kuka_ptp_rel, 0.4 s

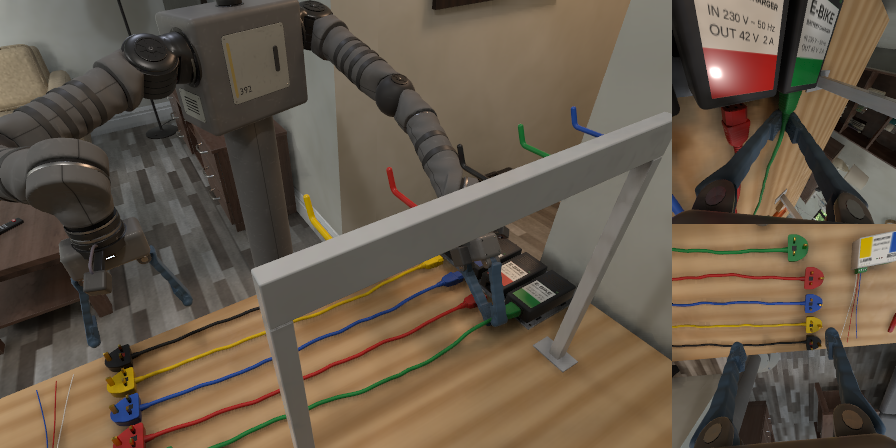R joints 51 75 -41 96 127 -128 74, 467 -530 178, 0 0 -100, -21 -98 0, 124. L joints 72 -3 -94 29 82 -34 120, 828 -31 25, 63 -31 -72, 69 -20 69, 4. Camera 995 -589 659, -59 54 -60, 70 71 -5

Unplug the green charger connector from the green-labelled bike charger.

R: PTP_REL {A1 0.04, A2 -0.14, A3 -0.03, A4 -0.22, A5 -0.05, A6 -0.08, A7 -0.04}
L: PTP_REL {A1 -1.11, A2 -2.58, A3 1.27, A4 -4.76, A5 1.67, A6 0.82, A7 -4.23}
L: GRIP(0.2)
